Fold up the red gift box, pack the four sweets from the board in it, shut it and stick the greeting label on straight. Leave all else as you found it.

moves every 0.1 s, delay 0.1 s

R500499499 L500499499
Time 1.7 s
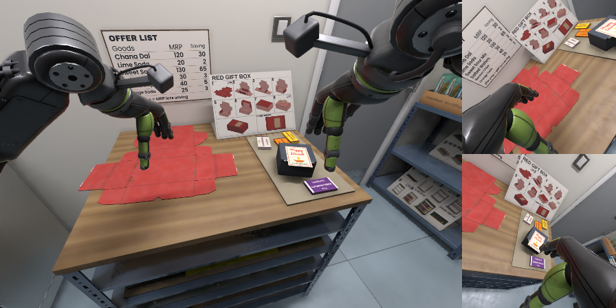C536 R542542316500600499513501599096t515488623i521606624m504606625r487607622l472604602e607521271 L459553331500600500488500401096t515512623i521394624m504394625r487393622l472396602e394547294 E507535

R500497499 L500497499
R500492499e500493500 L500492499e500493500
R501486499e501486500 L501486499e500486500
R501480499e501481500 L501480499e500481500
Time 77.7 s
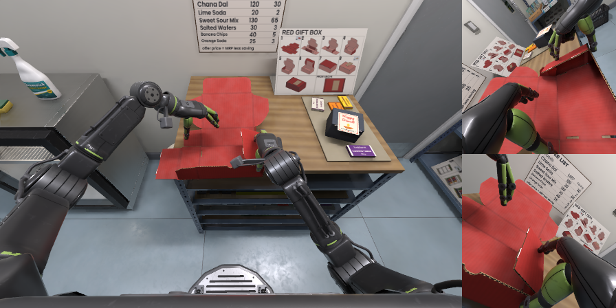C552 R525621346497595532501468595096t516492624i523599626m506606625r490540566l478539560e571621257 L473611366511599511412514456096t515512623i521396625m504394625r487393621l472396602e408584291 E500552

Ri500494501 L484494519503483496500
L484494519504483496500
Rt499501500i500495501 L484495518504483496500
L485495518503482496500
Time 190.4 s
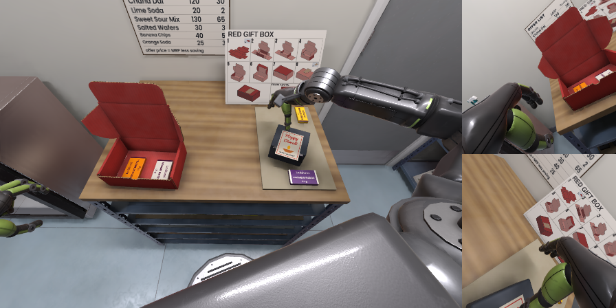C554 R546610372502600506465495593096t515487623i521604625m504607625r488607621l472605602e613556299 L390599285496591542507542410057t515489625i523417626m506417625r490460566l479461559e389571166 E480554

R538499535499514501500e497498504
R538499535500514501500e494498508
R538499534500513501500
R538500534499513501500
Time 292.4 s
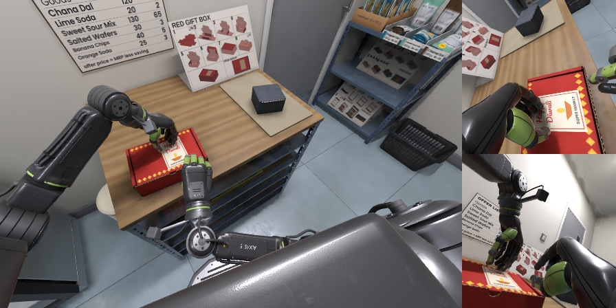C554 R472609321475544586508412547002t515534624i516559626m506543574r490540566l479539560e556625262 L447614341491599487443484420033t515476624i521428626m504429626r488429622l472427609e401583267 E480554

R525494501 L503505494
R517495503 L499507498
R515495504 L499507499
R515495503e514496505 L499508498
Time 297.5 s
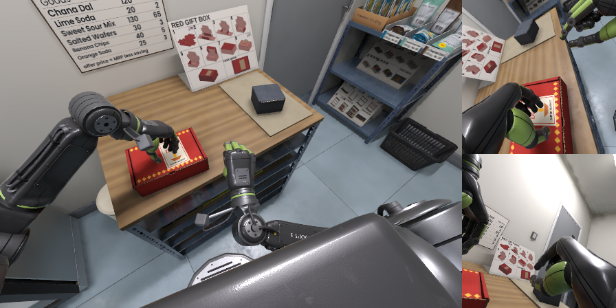C554 R497602326475544586508412547002t515534624i516559626m506543574r490540566l479539560e582618264 L451604325493599491444489418035t515476624i521425627m504427627r488429622l472427609e395584260 E480554

L467492474513492493500m500502499
L466494474514492493500
L467495474514491493500
L468495475514491493500
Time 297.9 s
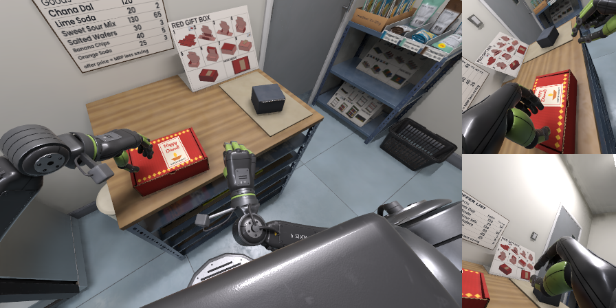C554 R497602326475543586508412547002t515534624i516559626m506543574r490540566l479539560e583618264 L438600315503599512456512411031t515476624i521430625m504430625r488429622l472427609e383585238 E480554

L468495474514491494500
L469495475513491494500
L481496484508495496500
hold
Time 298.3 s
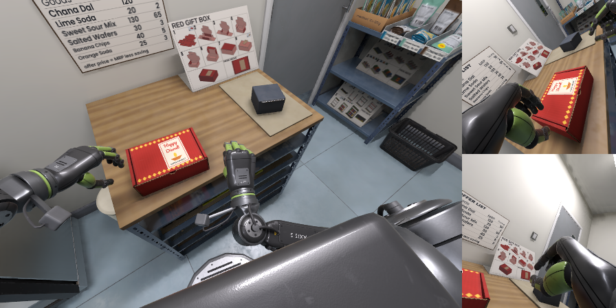C554 R497602326475543587508412547002t515534624i516559626m506543574r490540566l479539560e583618265 L424598306509594532469533411031t515476624i521430625m504430625r488429622l472427609e375576207 E480554

L501500501
hold
hold
hold
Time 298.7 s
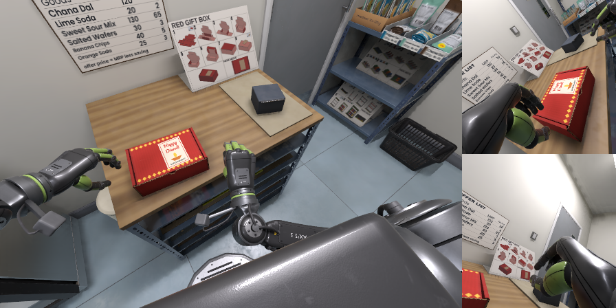C554 R497602326475544587508412547002t515534624i516559626m506543574r490540566l479539560e583618264 L424598305510594533470534411031t515476624i521430625m504430625r488429622l472427609e374573203 E480554

hold
L500499499
hold
hold
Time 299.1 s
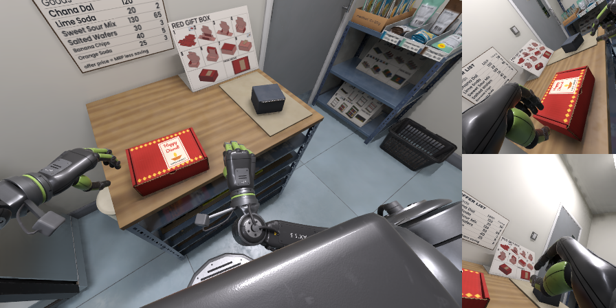C554 R497602326475543587508412547002t515534624i516559626m506543574r490540566l479539560e583618265 L423598305509594532470534411031t515476624i521430625m504430625r488429622l472427609e374573203 E480554

hold
R505494501t500490500i499511500 L500495497t500512500i500489500m500489500r500489500l500489500
R508488503t500478500i499523500 L498491494t500523500i500477500m500482501r500481501l500481499
R510486504t500468500i499532499e507495507 L498490493t500532499i500468499m500473501r500469500l499475495
R510486504t500464499i500535498e507495508 L499490494t500525498i500476498m500477500r500479500l500482494
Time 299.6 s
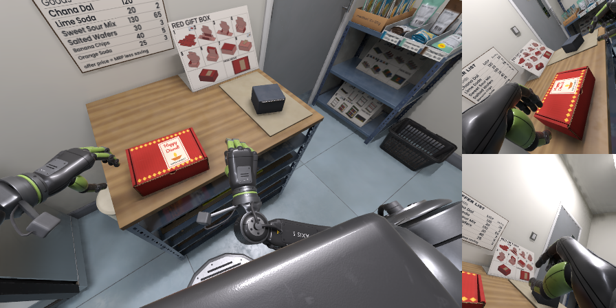C554 R499599327475544587508412547017t515524625i515570626m507543574r490540566l479539560e584617265 L423597304509594533470534411053t515487625i521418626m504420626r488419622l472416610e373571202 E480554

R510486504 L498489495m500483499r500487499l500489495
R509488504t500487498i501512498 L497490495r500493499l500494497
R506492502 L499494496
hold
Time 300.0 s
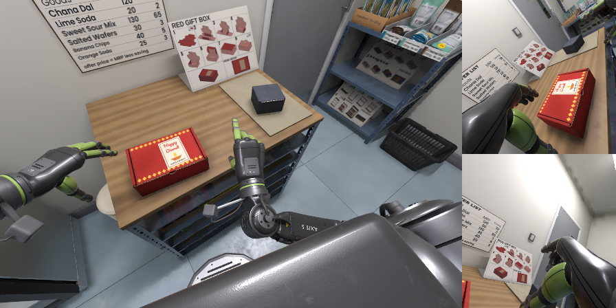C554 R503594329475544586508412547070t515489623i515605624m506543574r490540566l479539560e587615268 L421592302509594532470534411096t515512623i521394624m504395626r488395622l472397603e372565199 E480554

hold
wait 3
R502499500
hold
hold
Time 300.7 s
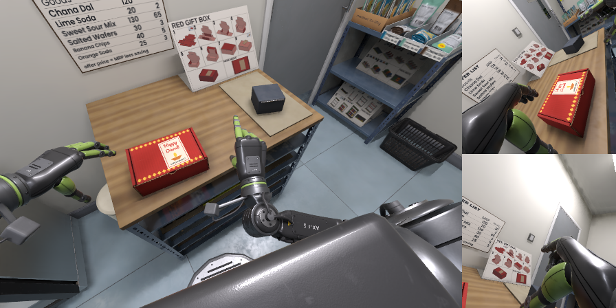C554 R503593329475543587508412547071t515488623i515606624m506543574r490540566l479539560e587615268 L421592301509594532470534411096t515512623i521394624m504394625r488393621l472396602e372564199 E480554

R502500499
hold
hold
hold
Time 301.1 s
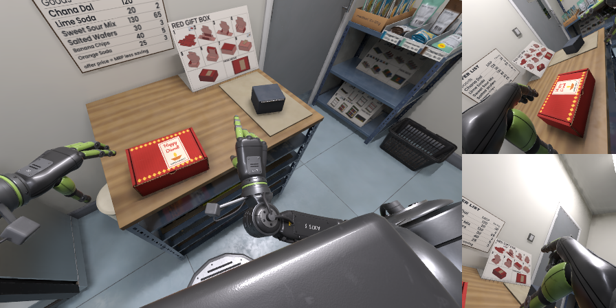C554 R503593329475543587508412547071t515488623i515606624m506543574r490540566l479539560e588614268 L421592301509594532470534411096t515512623i521394624m504394625r488393621l472396602e372564199 E480554

hold
hold
hold
hold
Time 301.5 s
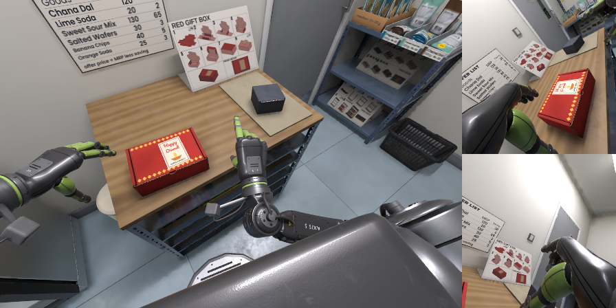C554 R503593329475543587508412547071t515488623i515606624m506543574r490540566l479539560e588614268 L421592301509594532470534411096t515512623i521394624m504394625r488393621l472396602e372564199 E480554

hold
hold
hold
hold
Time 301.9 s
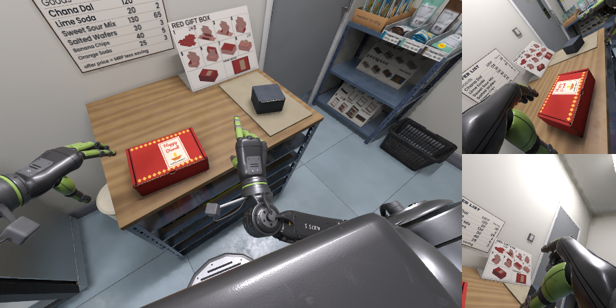C554 R503593329475543587508412547071t515488623i515606624m506543574r490540566l479539560e588614268 L421592301509594532470534411096t515512623i521394624m504394625r488393621l472396602e372564199 E480554

done
